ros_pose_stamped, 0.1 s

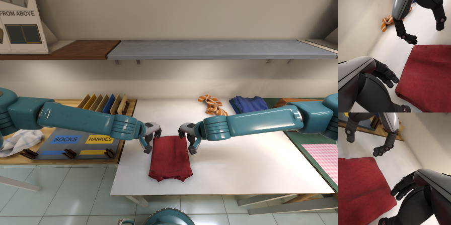R 431 -81 867, -5 -3 -100, 87 49 -6, 51, tips 15 14 124, 21 79 125, 4 80 125. L 433 74 868, -5 2 -100, -87 50 6, 50, tips 15 -14 124, 21 -79 126, 4 -80 126. Base. Head 0 46. Camera 158 0 1340, 70 0 -72, 0 -100 0
right_pose: {position: {x: 0.4314, y: -0.0811, z: 0.8668}, orientation: {x: -0.503, y: -0.864, z: 0.025, w: 0.016}}
right_gripper: {position: 0.0505}
right_thumb: {thumb_x: 0.0152, thumb_y: 0.0141, thumb_z: 0.1241}
right_index: {index_x: 0.0212, index_y: 0.0795, index_z: 0.1254}
right_middle: {middle_x: 0.0040, middle_y: 0.0798, middle_z: 0.1253}
left_pose: {position: {x: 0.4331, y: 0.0739, z: 0.8679}, orientation: {x: 0.501, y: -0.865, z: -0.024, w: 0.017}}
left_gripper: {position: 0.0503}
left_thumb: {thumb_x: 0.0152, thumb_y: -0.0142, thumb_z: 0.1243}
left_index: {index_x: 0.0213, index_y: -0.0793, index_z: 0.1256}
left_middle: {middle_x: 0.0039, middle_y: -0.0797, middle_z: 0.1255}
base: {forward: 0.0000, left: 0.0000, turn_left: 0.000}
head: {pan: -0.001, tilt: 0.799}

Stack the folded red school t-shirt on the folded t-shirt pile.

right_pose: {position: {x: 0.4588, y: -0.0753, z: 0.8579}, orientation: {x: -0.547, y: -0.836, z: 0.040, w: 0.028}}
right_gripper: {position: 0.0509}
right_thumb: {thumb_x: 0.0154, thumb_y: 0.0138, thumb_z: 0.1242}
right_index: {index_x: 0.0211, index_y: 0.0797, index_z: 0.1255}
right_middle: {middle_x: 0.0041, middle_y: 0.0799, middle_z: 0.1253}
left_pose: {position: {x: 0.4605, y: 0.0680, z: 0.8589}, orientation: {x: 0.545, y: -0.837, z: -0.039, w: 0.029}}
left_gripper: {position: 0.0507}
left_thumb: {thumb_x: 0.0153, thumb_y: -0.0139, thumb_z: 0.1243}
left_index: {index_x: 0.0213, index_y: -0.0795, index_z: 0.1256}
left_middle: {middle_x: 0.0039, middle_y: -0.0799, middle_z: 0.1255}
head: {pan: -0.001, tilt: 0.796}
